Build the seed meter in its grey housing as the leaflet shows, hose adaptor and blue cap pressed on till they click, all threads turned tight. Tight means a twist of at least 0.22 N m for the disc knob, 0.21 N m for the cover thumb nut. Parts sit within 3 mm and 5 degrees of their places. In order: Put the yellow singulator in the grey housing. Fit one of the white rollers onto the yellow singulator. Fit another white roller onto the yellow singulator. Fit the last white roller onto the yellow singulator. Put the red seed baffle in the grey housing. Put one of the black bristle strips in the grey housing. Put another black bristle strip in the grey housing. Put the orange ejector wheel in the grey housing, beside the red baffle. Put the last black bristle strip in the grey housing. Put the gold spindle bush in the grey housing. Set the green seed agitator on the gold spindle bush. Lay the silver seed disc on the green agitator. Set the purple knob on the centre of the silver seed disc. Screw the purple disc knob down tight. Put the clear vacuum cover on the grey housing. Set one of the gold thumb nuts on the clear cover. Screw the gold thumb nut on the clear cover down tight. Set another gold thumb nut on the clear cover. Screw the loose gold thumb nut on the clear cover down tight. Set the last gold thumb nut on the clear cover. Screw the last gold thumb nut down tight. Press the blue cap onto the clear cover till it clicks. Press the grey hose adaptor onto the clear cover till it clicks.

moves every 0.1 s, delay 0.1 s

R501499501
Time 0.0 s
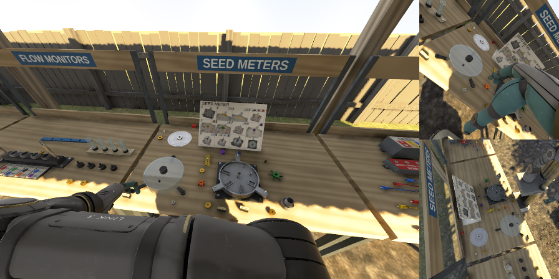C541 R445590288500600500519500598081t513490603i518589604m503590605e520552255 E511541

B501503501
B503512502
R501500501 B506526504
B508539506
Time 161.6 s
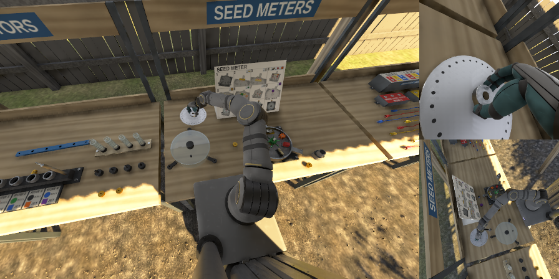C558 R474670407499600501423498564033t513518605i520564605m506564605e538593333 E490558

Rt500505499i500497499m500497499
Rt501514497i499492499m500491498
Rt502524493i499487498m499487496
Rt502526491i498487497m499486495
Rt502527491i498486497m499486496
Rm500486496
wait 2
R503495493501501501500
R507488484
R515475468501503501500t501523492i499488497m500487496
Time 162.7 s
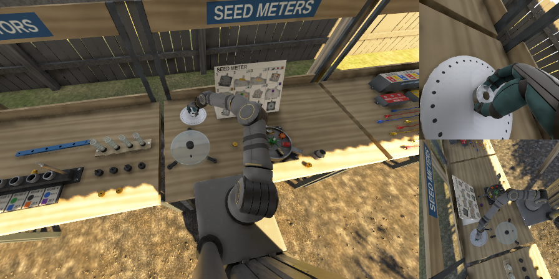C558 R474670406499600501423498564030t513520604i520562605m505563605e539593333 E490558

R523461456500503500500t502525491i499487497
R532451450500504500500t502526491m500486495
R540448452499504500500
R548453462499505500500i498487497e538456454
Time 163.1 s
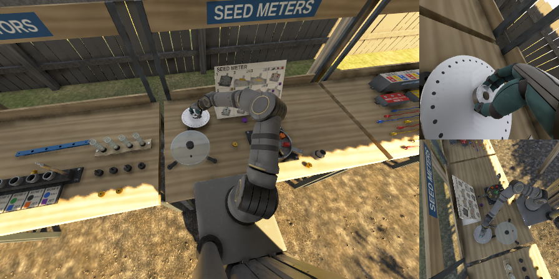C558 R482657391498600503426497567030t513519604i521562605m505563605e549569320 E490558

R555462473499505500500e541473458
R560475487499504499500
R561487497500504500500
R550499502500503500500
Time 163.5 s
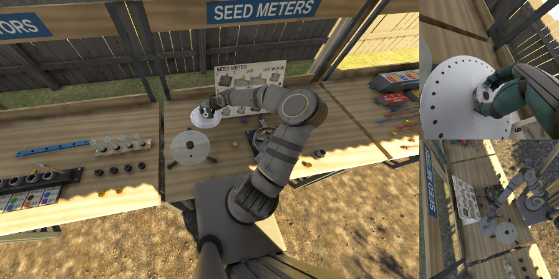C558 R500646383499600502430497571030t513519604i521562605m505563605e563562308 E490558

R537506503
R519506502499501500500
hold
R502500501
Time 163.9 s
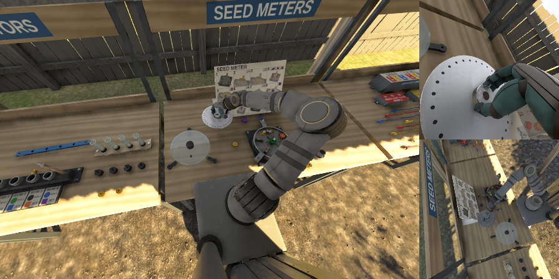C558 R512647383498600502431497573030t513519604i521562605m505563605e568565305 E490558

hold
hold
R500498500 B499499500
B496492500
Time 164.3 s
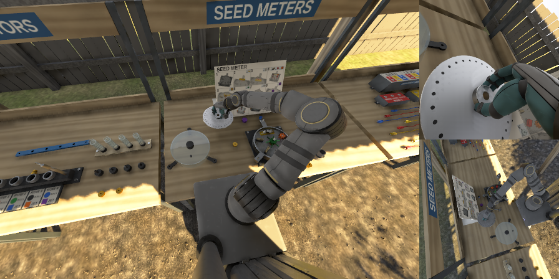C558 R512648383498600502432498573030t513519604i521562605m505563605e568565305 E490558

B490480500
B482465500
R504497499 B475454500
B472447500
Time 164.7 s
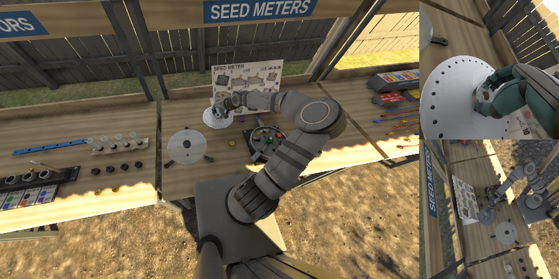C558 R513648383499600501432498573030t513519604i521562605m505563605e572565304 E490558

B472446500
B474451500
B479461500
B486474500
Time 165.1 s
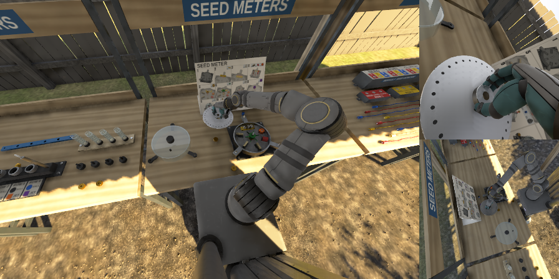C558 R512648383498600502432497573030t513519604i521562605m505563605e568565306 E490558

hold
hold
hold
hold
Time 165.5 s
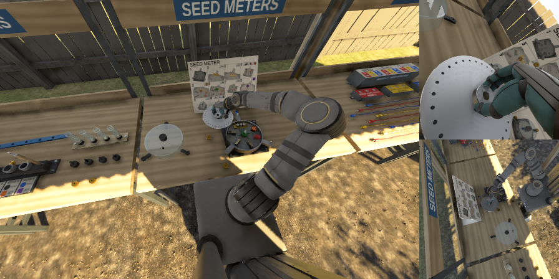C558 R512647383498600502432498573030t513519604i521562605m505563605e568565305 E490558

hold
hold
hold
hold
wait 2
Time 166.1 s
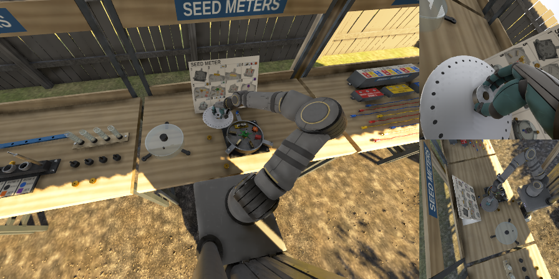C558 R512648383498600502432498573030t513519604i521562605m505563605e568565305 E490558

Re500503497
R500497500e500505496
Re501508494
Re501509494
Re501512493
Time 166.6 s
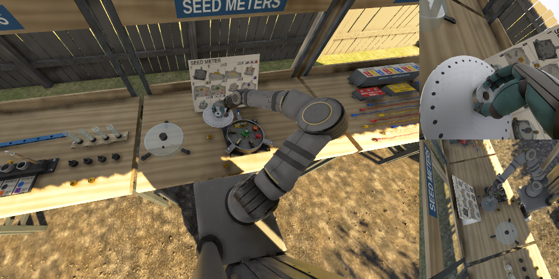C558 R512644383498600502432498573030t513519604i521562605m505563605e568564304 E490558

Re500513492
Re500515492
Re500516491
Re500518491
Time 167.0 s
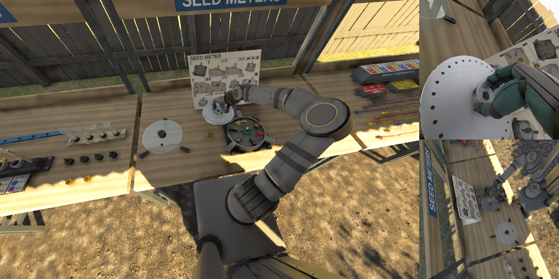C558 R512637383498600502432498573030t513519604i521562605m505563605e568562302 E490558

Re499519491
Re499520491
Rt503526491e499520492
Re499520493
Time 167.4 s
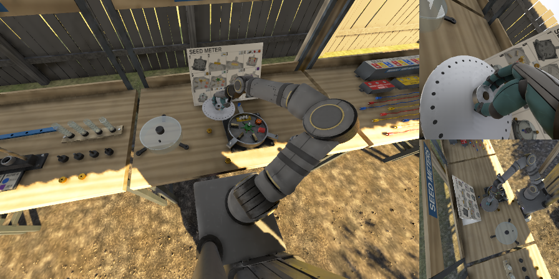C558 R512629383498600502432498573030t513519604i521562605m505563605e568559299 E490558

Re498519493
Re498520493
Re498521494
Re498521494
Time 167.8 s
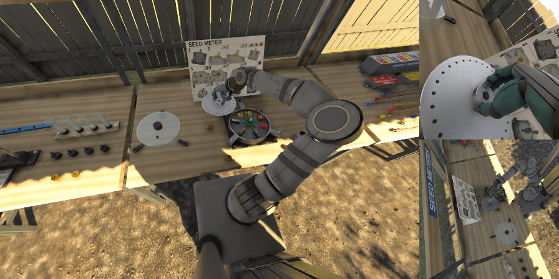C558 R512620383498600502432498573030t513519604i521562605m505562605e568557297 E490558

Re497521495
Re497521495
R500499500e497522496
Re497521496
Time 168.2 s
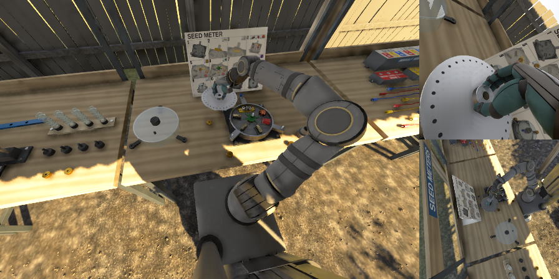C558 R512611383498600502432498573030t513519604i521562605m505562605e567555295 E490558

Re497518497
Re497514498
Re498511499
hold
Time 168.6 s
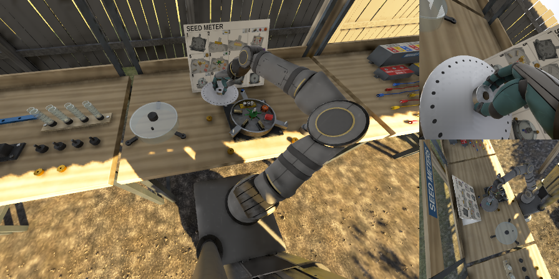C558 R512604383498600502432497573030t513519604i521562605m505562605e566555294 E490558

Re499506499
hold
hold
hold
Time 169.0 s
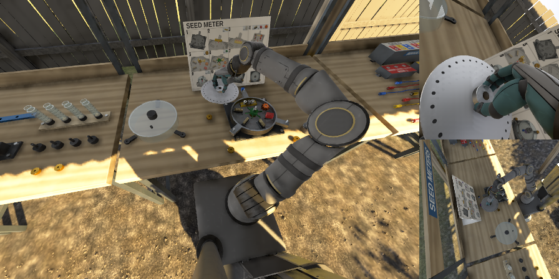C558 R512602383498600502432497573030t513519604i521562605m505562605e565555294 E490558

hold
R507497496500502500500
R516494491500504500500
R532491481500508500500
R546490473500511500500
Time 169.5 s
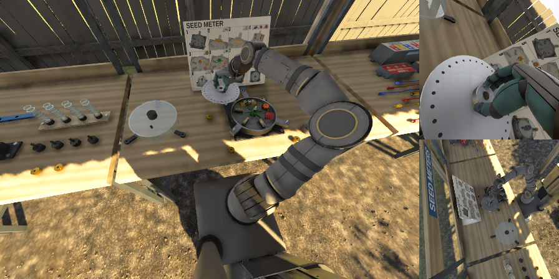C558 R514601382498600502433498574030t513519604i521562605m505562605e566554292 E490558

R557494466499513499500
R562499463499514499500
R562505463499515500500i497486497
R559509465500514500500
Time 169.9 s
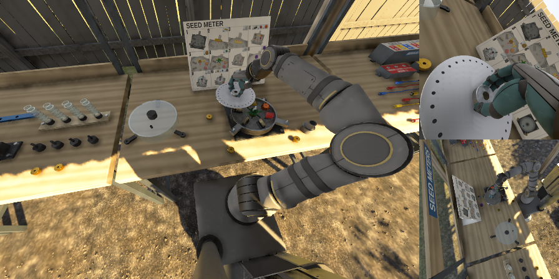C558 R534600370499600502446498584030t513519604i521562605m505562605e571553271 E490558

R546510473500511500500
R532509481499508499500
R517504491
hold
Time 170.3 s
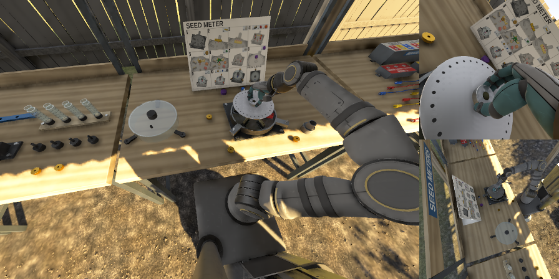C558 R549603361499600502457498590030t513519604i519562605m505562605e573555260 E490558

R502499499
R500499500
hold
hold
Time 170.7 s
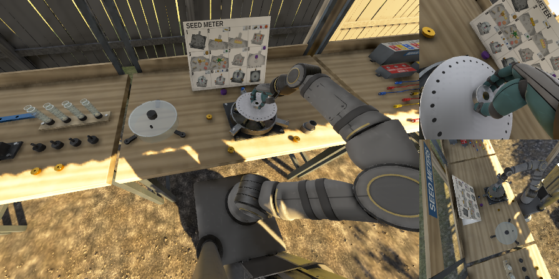C558 R550604361500600501458499591030t513519604i519562605m505562605e573555260 E490558

hold
R499499501
R498499501
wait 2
Rt501526491i499486496m500487496
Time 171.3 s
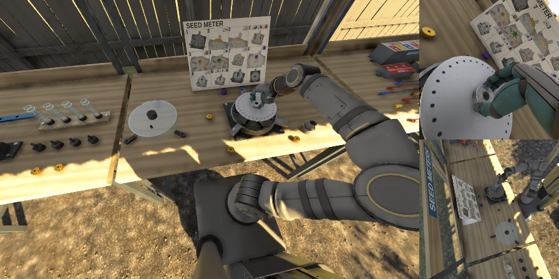C558 R550604361500600501458499591030t513519604i519562605m505562605e573555260 E490558

hold
hold
R501502500501500501500
R501506500501499501500
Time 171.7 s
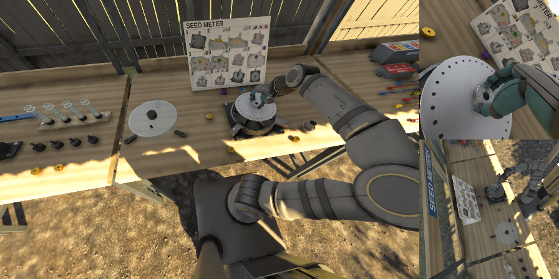C558 R550604361500600501458499591030t512519604i520562605m505563605e573555260 E490558

R502509500
R501509500
R500508501
R500507500
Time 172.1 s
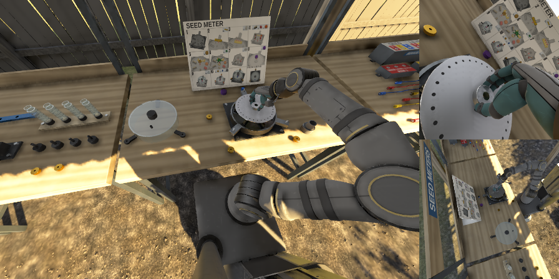C558 R550607361499600502457497590030t512519604i520561605m505563605e574556260 E490558

R500507500
R500508500
R500507501
R500505501
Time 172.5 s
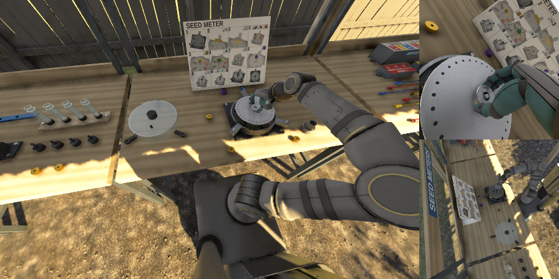C558 R550610361499600502457498590030t512519604i520561605m505562605e574556260 E490558

hold
hold
hold
R500501501t502517496i499492499m500492498
